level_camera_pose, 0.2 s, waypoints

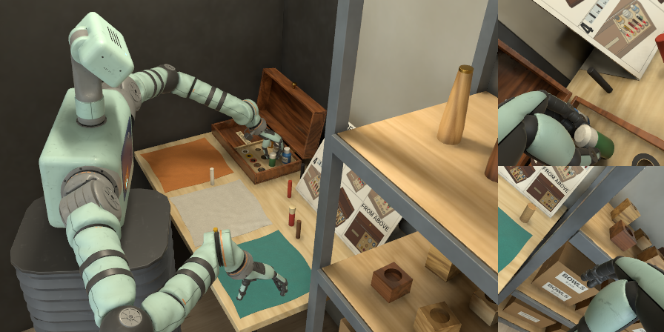R 33 1016 894, 0 100 0, 97 0 23, 81, tips 13 -10 103, 18 89 104, 3 90 105. L 89 1148 1639, 0 100 -5, -99 -1 -14, 15, tips 12 -25 104, 18 -54 105, 4 -49 105. Base. Camera 1218, 0 59 81, 100 0 0
R508754474500600500597500523081t500500500i500500500m500500500 L522787660500600495401499486015t500500500i500500500m500500500 B500500500

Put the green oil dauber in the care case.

L522787660500600495401499486013t500501500i500499500m500499500
